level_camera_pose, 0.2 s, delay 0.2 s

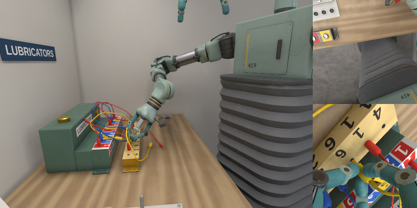R -113 300 695, -60 75 -27, -69 -66 -29, 11, tips 0 -17 147, 11 -1 143, -13 2 145. L 116 -134 556, 0 100 0, -40 0 91, 142, tips 0 82 147, 71 -41 147, -71 -41 147. Base. Camera 384, -1 23 97, 100 3 0
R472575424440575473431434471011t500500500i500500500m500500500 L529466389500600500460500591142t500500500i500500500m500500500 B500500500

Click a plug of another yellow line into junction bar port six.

R471577424440575473431434471000t500501500i483499491m519495490
